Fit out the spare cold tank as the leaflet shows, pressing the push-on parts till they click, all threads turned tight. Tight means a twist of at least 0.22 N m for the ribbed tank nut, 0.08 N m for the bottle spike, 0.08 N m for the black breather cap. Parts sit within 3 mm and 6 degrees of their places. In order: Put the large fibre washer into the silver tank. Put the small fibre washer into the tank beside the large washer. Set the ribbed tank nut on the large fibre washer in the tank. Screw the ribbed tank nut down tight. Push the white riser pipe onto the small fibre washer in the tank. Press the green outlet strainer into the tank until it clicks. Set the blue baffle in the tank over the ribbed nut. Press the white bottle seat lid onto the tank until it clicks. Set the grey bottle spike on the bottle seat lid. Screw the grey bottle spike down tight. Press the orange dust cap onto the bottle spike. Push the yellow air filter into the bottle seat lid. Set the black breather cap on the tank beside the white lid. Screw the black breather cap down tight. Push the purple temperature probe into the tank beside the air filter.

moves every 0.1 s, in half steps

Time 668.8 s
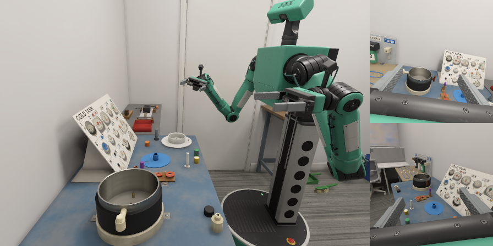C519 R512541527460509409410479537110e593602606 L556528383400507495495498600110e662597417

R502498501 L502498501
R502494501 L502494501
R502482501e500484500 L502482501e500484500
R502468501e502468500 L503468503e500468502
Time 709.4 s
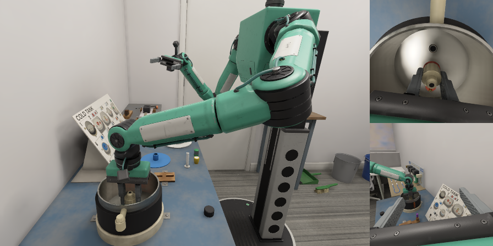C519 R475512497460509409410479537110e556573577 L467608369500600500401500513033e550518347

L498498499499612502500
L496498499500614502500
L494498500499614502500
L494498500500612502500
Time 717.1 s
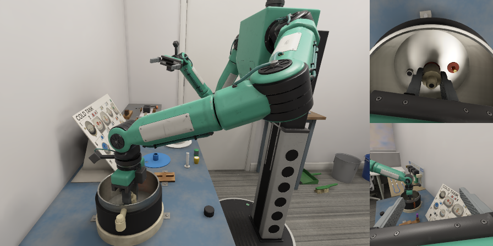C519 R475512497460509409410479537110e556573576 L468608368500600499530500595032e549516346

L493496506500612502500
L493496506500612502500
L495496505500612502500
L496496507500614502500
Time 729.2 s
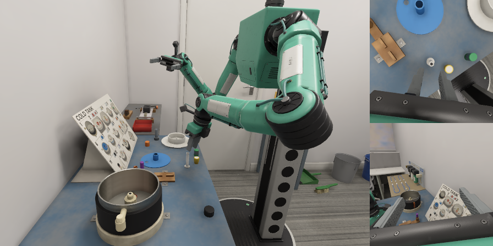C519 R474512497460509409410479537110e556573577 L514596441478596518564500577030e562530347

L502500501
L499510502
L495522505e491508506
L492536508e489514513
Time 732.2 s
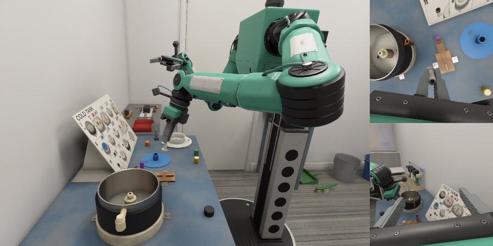C519 R474512497460509409410479537110e556573577 L486574410468595494535517592011e561515340

L438472412504482501500
L438484412508482500500
L441506416514484498500
L445528423518486497500e503494497
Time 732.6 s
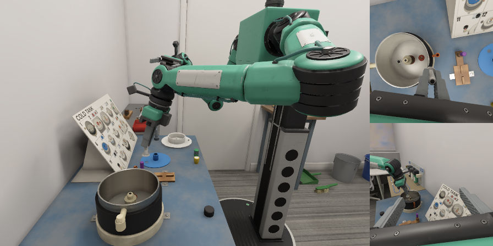C519 R474512497460509409410479537110e556573577 L473572390470595497522510597011e564510338

L458554441516488498500e497506503
L472568462512492499500
L487564483
L497544497
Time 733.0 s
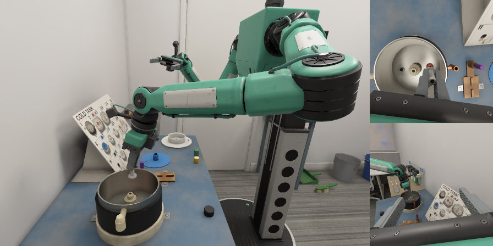C519 R474512497460509409410479537110e556573577 L465585380471596504516501599011e563513339

L502522501
L502506501500500500500
hold
hold
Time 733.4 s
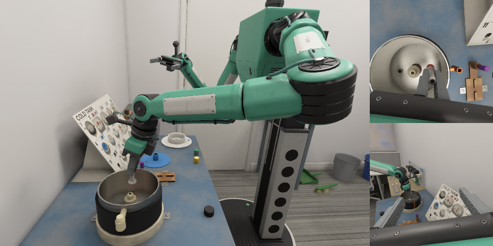C519 R474512497460509409410479537110e556573577 L465588380471596504516501599011e563514339

L503508503
L503520505
L501534506
L501540504
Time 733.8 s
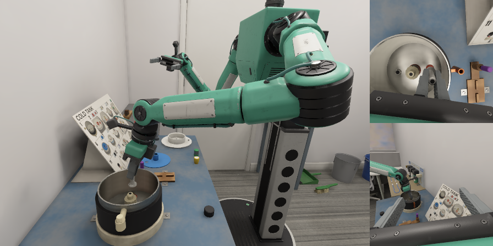C519 R474512497460509409410479537110e556573577 L465593380471596504516501599011e562516340

L503536503
L503524503
L502516501
L500512502
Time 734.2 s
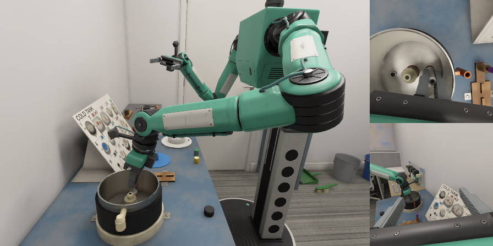C519 R474512497460509409410479537110e556573577 L465600380471596504516501599011e562519342

L501508504
hold
hold
hold
L500504502
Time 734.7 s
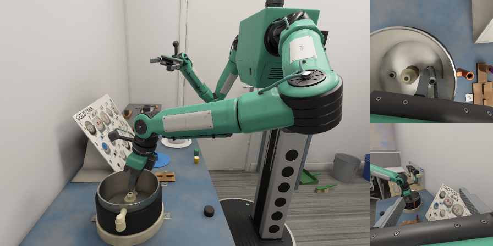C519 R474512497460509409410479537110e556573577 L465601380471596503516501599011e561519342

L500514502
L501518504
L501518504
L501528504
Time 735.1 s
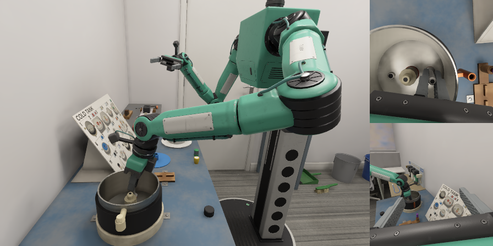C519 R475512498460509409410478537110e556573577 L465602380471596503516501599011e561520342

L500534502
L500536502
hold
hold
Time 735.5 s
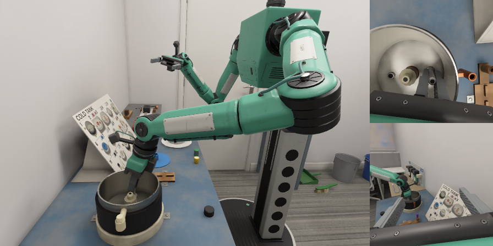C519 R475512498460508409410478537110e555573576 L465603380471596503516501599011e561521343

L501524504
L501514504
L501504504
L501494504
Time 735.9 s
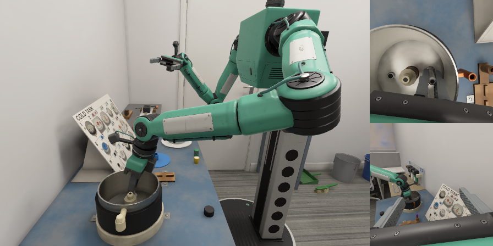C519 R474512497460509409410479537110e555573576 L465603380471596504516501599011e561520342

L501492504
hold
hold
hold
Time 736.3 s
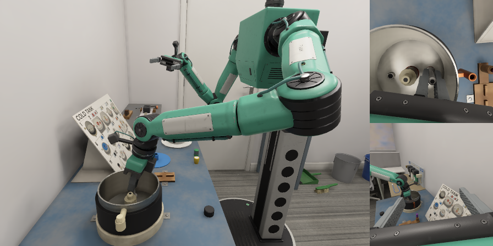C519 R474512497460509409410479537110e555573577 L465603380471596504516501599011e561520342

hold
L501494504500500500511
hold
L500496502
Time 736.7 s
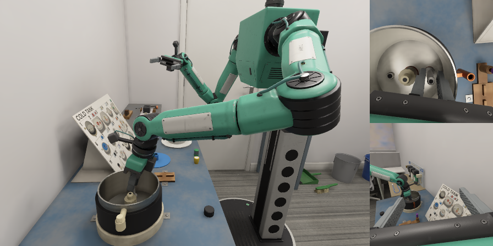C519 R474512497460509409410479538110e556573577 L465602381472596504516500599022e561520342

hold
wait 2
L502498501
hold
hold
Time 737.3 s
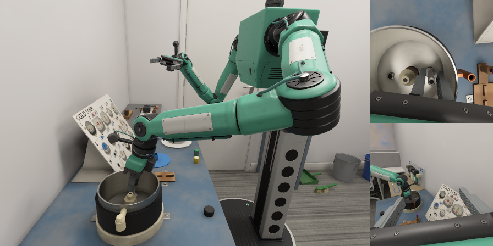C519 R474512497460509409410479537110e556573577 L465602381472596504516501599022e561520342

L502476501
L502454501
L503438503
L509436510498500500500
